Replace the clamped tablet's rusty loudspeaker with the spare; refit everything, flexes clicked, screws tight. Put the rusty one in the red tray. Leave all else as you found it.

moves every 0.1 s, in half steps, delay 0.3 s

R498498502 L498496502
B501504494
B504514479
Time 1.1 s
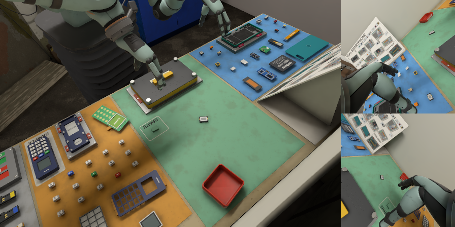C553 R478589346500600500572500431081t513490603i518589604m503590605e404510328 L527598409500600500428500569081t513510603i518411604m503410605e482606468

B508525461
B511533450
L508502506 B511535448
B509530456
B505518472
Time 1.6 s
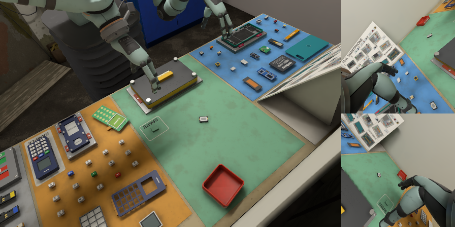C553 R475589344500600500565500424081t513490603i518589604m503590605e401511334 L531598402500600500435500576081t513510603i518411604m503410605e493606465

R488496496
hold
hold
hold
hold
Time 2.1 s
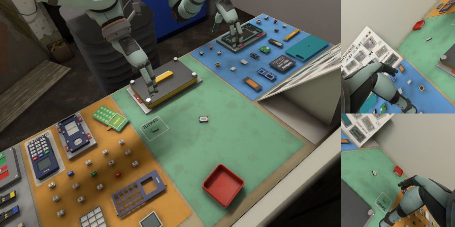C553 R474589343500600500558500418081t513490603i518589604m503590605e397510339 L535598395500600500442500582081t513510603i518411604m503410605e501606461

hold
hold
hold
hold
hold
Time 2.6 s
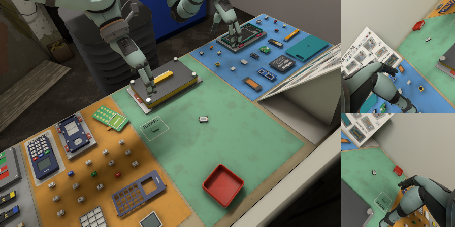C553 R474589343500600500558500418081t513490603i518589604m503590605e398510339 L535598395500600500442500582081t513510603i518411604m503410605e501606461

hold
Li499500500m500511500
Li497500500m500533492
Li496500500m501548473
Li496500500m502540461
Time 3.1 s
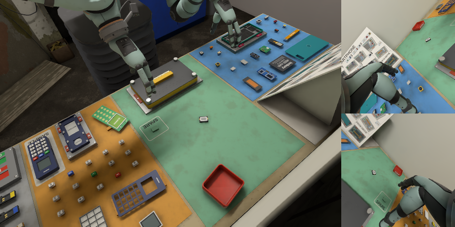C553 R474589342500600500558500418081t513490603i518589604m503590605e398510339 L534598395500600500442500582081t513510603i518411604m503413605e501606461

Lm502521466
hold
Lm500501493
hold
hold
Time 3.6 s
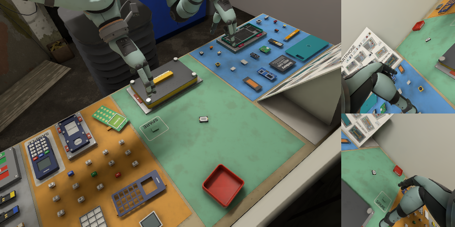C553 R474589342500600500558500418081t513490603i518589604m503590605e398510339 L534598395500600500442500582060t513510603i513412604m505463566e501606461

Ri499500500m500489500
Ri497500500m500467492
Ri496500500m501452473
Ri496500500m502460461
Rm502479466
hold
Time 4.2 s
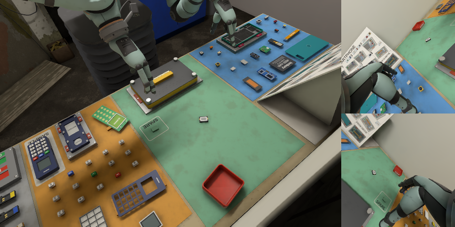C553 R474589342500600500558500418071t513490603i515589604m503557597e398510339 L534598395500600500442500582060t513511603i513412604m505463563e501606461

Rm500499493
hold
L498496500500502500500
L485490485500514498500
L462480453498538494500e527486485
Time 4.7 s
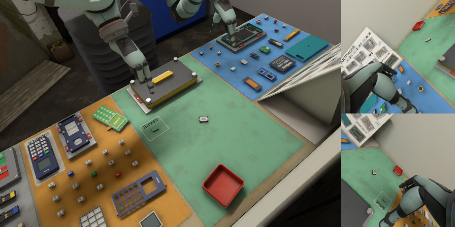C553 R474589342500600500558500418060t513489603i513588604m505536563e398510339 L534598395500600500442500582060t513511603i513412604m505463563e501606461

L431472423498568488500e547474478
L398468408497596484500e563462468
L368472411501616482500e574446459
L355488432505630482500e584430455
L358506463511634484500e588412455
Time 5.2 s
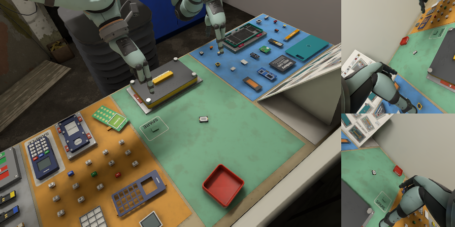C553 R474589342500600500558500418060t513489603i513588604m505537563e398510339 L520593380508600497488504599060t513511603i513412604m505463563e510601456

L384524497518628489500e588398457
L425534521524612499500e583386465
L471536533526588507500e573378475
L515524531525562515500e564374488
L547510520517536519500e552378498
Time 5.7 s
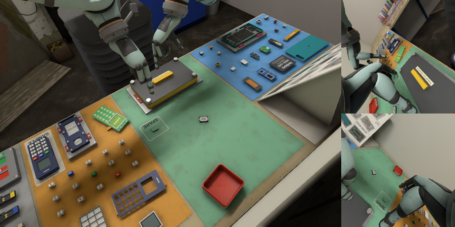C553 R474590342500600500558500418060t513489603i513588604m505537563e398511339 L488597372517598496586487549060t513511603i513412604m505463563e533576443

L568496507509514518500e540388506
L578484497501498514500e531402513
L576478489494490510500e521424513
L562478488492490506500e513446514
L540482492494492504500e506468510
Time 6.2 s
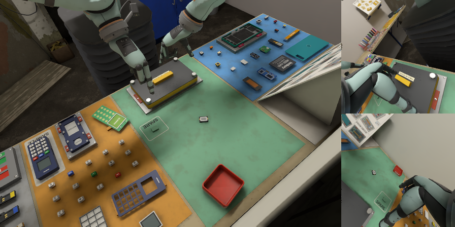C553 R474589342500600500558500418060t513489603i513588604m505537563e398510339 L500600376504600504598496520060t513511603i513412604m505463563e546544444

L518490497e500486502
hold
hold
hold
hold
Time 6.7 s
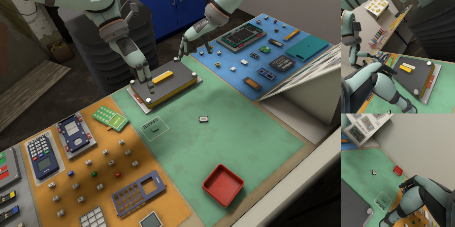C553 R474589342500600500558500418060t513489603i513588604m505537563e398510339 L510597374500600500597500526060t513511603i513412604m505463563e548536446

hold
L498496502
L496494504
hold
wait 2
R498498504502500500500
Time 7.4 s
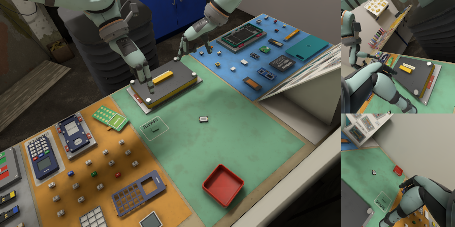C553 R474589342500600500558500418060t513489603i513588604m505537563e398510339 L509596374500600500597500526060t513511603i513412604m505463563e548535446

R500500510508504498500
R503504522518508493500e500506498
R505508534528512489500e500508498
R508510548540518486500e498514496
R510508560551524484500e498516496
R515504569563530482500e492514494
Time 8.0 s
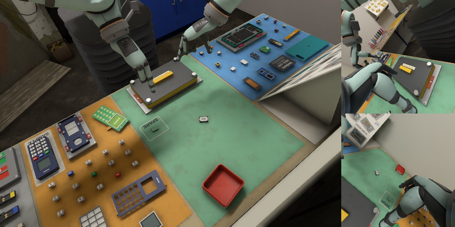C553 R475591346504599510554506416060t513489603i513588604m505537563e398511339 L509596374500600500597500526060t513511603i513412604m505463563e548536446

R521494577575540479500e492516494
R527478581585548481500e488520492
R533464579595556482500e490528492
R541444570607566482500e486524493
R546428554618574485500e484524493
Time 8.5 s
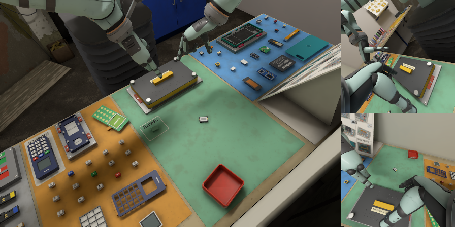C553 R482590368534571562530554422060t513489603i513588604m505537563e396515337 L509596374500600500597500526060t513511603i513412604m505463563e548536446

R549416530626578489500e484528493
R550410498634582491500e484534493
R547412464642586492500
R537420432646588494500e478538493
R524440407650588494500e482534495
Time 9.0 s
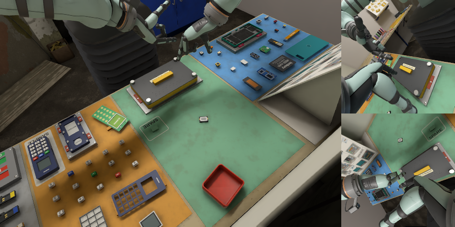C553 R495571379582496557510599493060t513489603i513587604m505537563e393520336 L509596374500600500597500526060t513511603i513412604m505463563e548536446

R514464395652586494500e490536496
R504494402650580492500e500538498
R495520418646578490500e510536500
R487544434640576491500e520534501
R478560451630574491500e520532501
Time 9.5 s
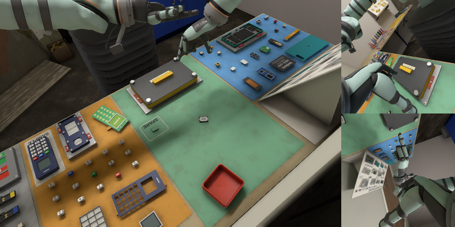C553 R503556350581490443558521579060t513489603i513587604m505537563e389529335 L509596374500600500597500526060t513511603i513412604m505463563e548535446

R469568467620576491500e522532503
R459570482610578492500e520530503
R454568494598576492500e518528505
R452562504584574495500e516526505
R451556514570570499500e516524505
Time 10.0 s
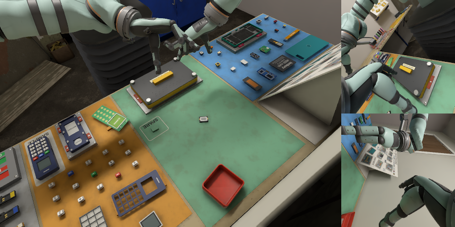C553 R496573337538563432589455508060t513489603i513587604m505537563e392536335 L509596374500600500597500526060t513511603i513412604m505463563e548536446

R451548520558564502500e514522503
R455540524548556504500e512520504
R459530524540548506500e512518506
R463524523530542507500e512516506
R469518521522534507500e510512504
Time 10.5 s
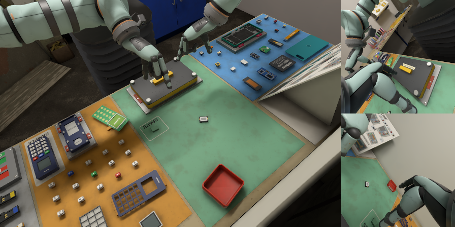C553 R481591342509597479561478424060t513489603i513587604m505537563e396544336 L509596374500600500597500526060t513511603i513412604m505463563e548536446

R477510517516526505500e508510504
R482506513512518504500e506508504
R488504508508510504500e504506502
R494500506
R498496502500502500500
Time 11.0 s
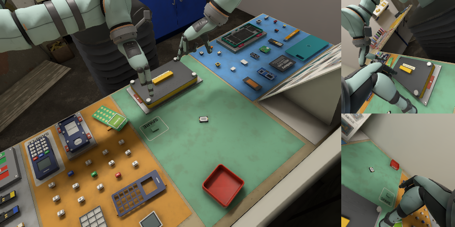C553 R474596347501600497538497407060t513489603i513587604m505537563e398546337 L509596374500600500597500526060t513511603i513412604m505463563e548536446

hold
hold
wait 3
R496494504
hold
hold
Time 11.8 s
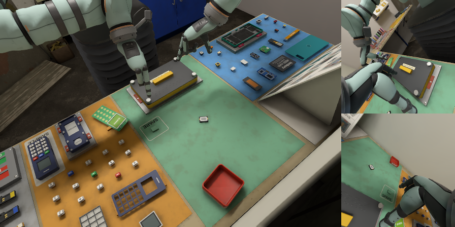C553 R473597348500600500534500406060t513489603i513587604m505537563e398547337 L509596374500600500597500526060t513511603i513412604m505463563e548536446

Ri500499500 Li500501500
R498500500t500506501i500494501 L498498502500506500500t500494501i500506501
R498502502t500511501i500489501 L498500502500514500500t500489501i500511501
R498504502t500512501i500490500 L498504500500524500500t500488501i500510500
R498506502t500513500 L498506500500530500500t500487500
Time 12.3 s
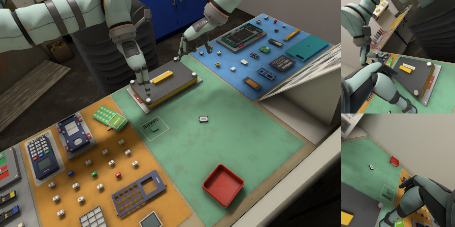C553 R473596348500600500534500406059t513490603i513586605m505537563e398546337 L509596374500600500597500525059t513510603i513414605m505463563e548536446

R498506502t500512500i500493499 L498508502500538500500t500488500i500507499
R498508502t500512500i500490500 L500510502498544498500t500488500i500510500
R500510500t500512500i500489500 L498510502498548498500t500488500i500511500
R500510500t500510500i500489500 L498510502500550500500t500490500i500511500
R498512502t500509500i500494500 L498510500502550500500t500492500i500506500e466522457
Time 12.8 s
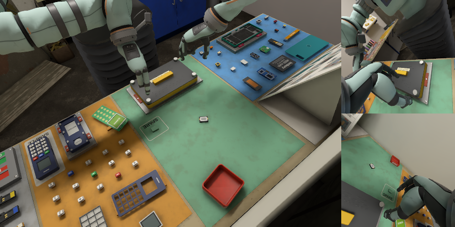C553 R473599348500600500534500406031t513510605i513569606m505537563e398548337 L509599374500600500600500493031t513490605i513431606m505463563e544540439

R498514502t500502500i500495500 L498512500500550498500t500498500i500505500
R498514502t500503500 L498512502500550498500t500497500
R498514502t500502499i500494499 L498510504500550498500t500498499i500505499
R498512502500500500500t500501500i500499500 L498510502500550498500t500493499i500509498m500500498
R498512504t500501500 L498510502500550500500t500499500i499500500m501500500
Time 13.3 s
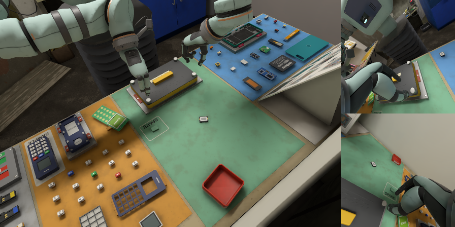C553 R473603348500600500534500406015t513520605i513558606m505536562e398551338 L509603374500600500585500447016t513481605i513441606m505464562e536544429

R500512502 L498510502500550500500i500498500m500500501
R500510500 L498512502500548498500m500500501
R498508502 L498510502500546498500
R498506502 L498508502500544500500
R500504502 L498506502500536500500e479496485
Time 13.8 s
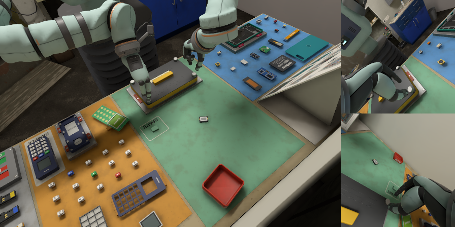C553 R473607348500600500534500406013t513521604i513557606m505536562e398554338 L509607374500600500551500414012t513478604i513444605m505464563e528546421

R500502502 L500506504500528498500
R498502504 L500504504498522498500
L498502502498514500500
R500498502 L498498502500506500500
hold
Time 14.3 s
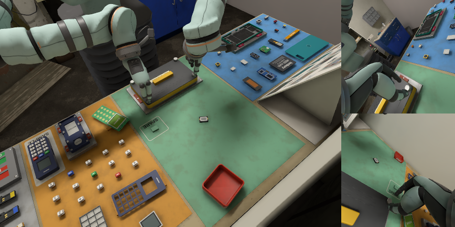C553 R473610348500600500534500406013t513521604i513557606m505536562e398555339 L509609374500600500521500402013t513479604i513443605m505464563e524546418

hold
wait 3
L502496504
hold
hold
hold
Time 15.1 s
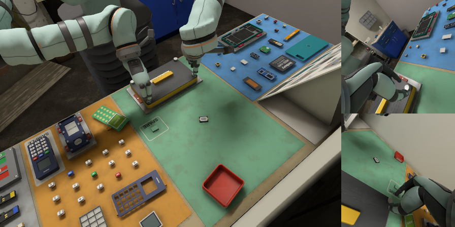C553 R473610348500600500534500406013t513521604i513557606m505536562e398555339 L509610374500600500518500402013t513479604i513443605m505464563e524546418

R498508502 L498510502
R498518502 L498520502500502500500
R500520502 L498520502
R500516502t500503500i500496500 L500516502t500496500i500501500
Rt500505500i500494500 Lt500494500i500507500
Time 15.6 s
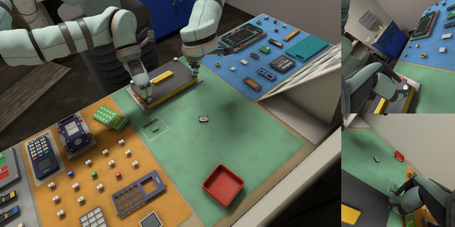C553 R473612348500600500534500406013t513521604i513557606m505536562e397557339 L509612374500600500518500402013t513479604i513443605m505464563e523548418

R498500502i500493500 Li500508501
Rt499504500i500494500 Lt500495500i500504500
Rt500504500i500498499
Ri500496499 L498498502t500493498i501507497m500500499
Rt500504498i501491497m500500499 Lt501486495i502515495m500500497
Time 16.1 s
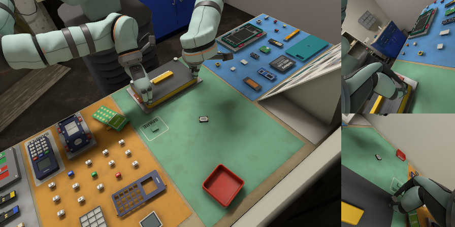C553 R473615348500600500534500406006t513526604i513553606m505536562e397558340 L509615374500600500517500401005t513474605i513448606m505464562e523550418

Rt501511496i503484495m500500497 Lt502481492i504520492
Rt502518493i504477491 Lm500500497
Rt502518493m500500497 Lt501481493m500500497
R498496504500498500500m500500497 L500496504500498500500i504519492
R500496504500484500500 L500496504500484500500m500500497
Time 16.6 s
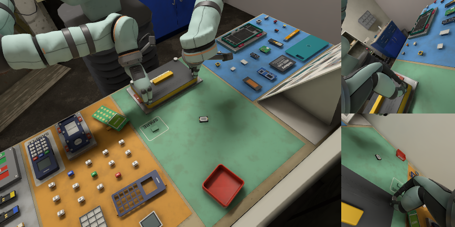C553 R473615348500600500534500406002t513529604i514550606m505537561e397558340 L509615374500600500517500402002t513471604i513450605m505463560e523550418

R500496504500466500500i503478490m500500497 L498496504498466500500
R498496504502436500500 L498496504498436500500
R498494502502410500500t502516494i503479491m500500497 L498496502500410500500m500500498
R500494502500398500500e443460484 L498496502500400502500
R498494504500396500500t502515494i503481492m500500498 L498496504500398502500e554502556
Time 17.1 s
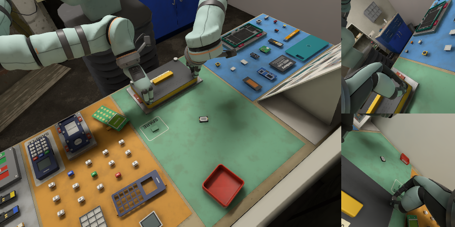C553 R473615348500600500558501419002t513529604i513550606m505537556e391557338 L509615374500600500544500410002t512472604i513451605m505463556e526550420

R498494504502402500500m500501498 L500496504500404500500t503481492m500499498
R500496508504408498500t501514495e510440492 L498496504498412500500
R499496520504412500500i496479491e526448493 L498494504498416500500
R495494528502416500500e518500499 L498494506498418502500
R491494530504422500500e510544506 L498494508498424500500
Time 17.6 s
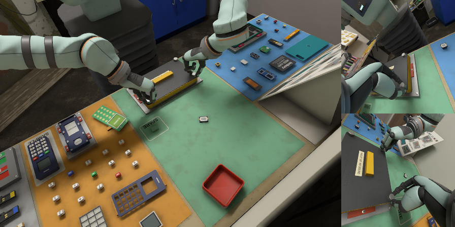C553 R474615345499600499600501497000t513537601i521551607m505538553e383543335 L509615373501600501598499481003t514472604i514451605m506462553e540550436

R483494533504450502500t500501500i495483492e508540506 L496494508498456498500
R490492508498502498500i496485493e506502500 L490492508498522500500
R492492502500510498500e506498500
R498494500502500500500e508508502
Re508510502 Lt505478492i503516493
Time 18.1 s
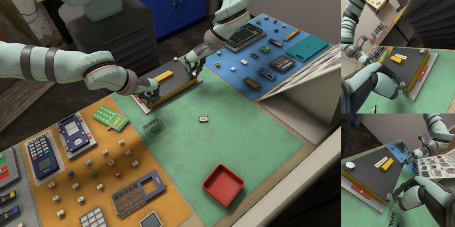C553 R476615345500600498590501544000t512541600i515546605m505538553e386545335 L510615373500600501596500529002t514471604i513449605m506462553e547548447

R498500502t502502499i499488495
Rt501489504i497506502m500499509 L498498502500500500500
Ri498507502 L498498502
Rt501491503m500498507
Ri498503501m500500503
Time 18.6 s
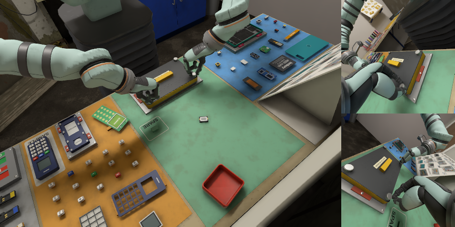C553 R475614345501600498591500541000t511538601i516544605m505537555e386544335 L509614374499600500598501518003t512473604i515452605m506462553e545550444

hold
hold
Ri499499499
Rt500501500i500499499
Rt501501501i500499499 Lt504482494i501513495
R500494502 Lt501493498i500505498
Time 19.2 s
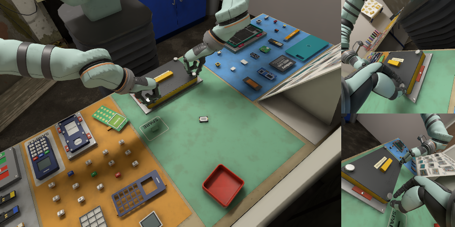C553 R475614345501600498591500541000t512530604i513549605m505536562e386545335 L509614374499600500598501518003t512473604i515452605m506462553e545550444

R500488502 L500496502t500501500i500499500
R500486502 L498490502t500501500
R500486500t500498500i500503500 L498484502500502498500t500502500i500499500
Rt500492500i499508500 L498480500t500502500i500498500
R498494502t500491500i499509500 L498482500t500504500i500495500m500500501
Lt500504500i499494500m500501505
Li499495500m500500505
